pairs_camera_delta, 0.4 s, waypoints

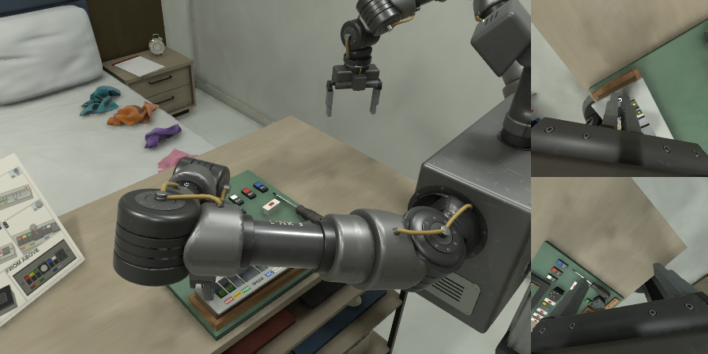R 230 -180 1269, -1 81 58, 99 -6 10, 110. L -118 239 986, 0 81 59, 4 -59 81, 7. Base. Camera 848, 0 -81 -59

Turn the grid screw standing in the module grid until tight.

R: position x=-1 y=+0 z=+0 | L: rotation rx=+0.0 ry=-3.3 rz=-2.4 grip=+15 | base forward=+0 left=+0 turn_left=+0.0
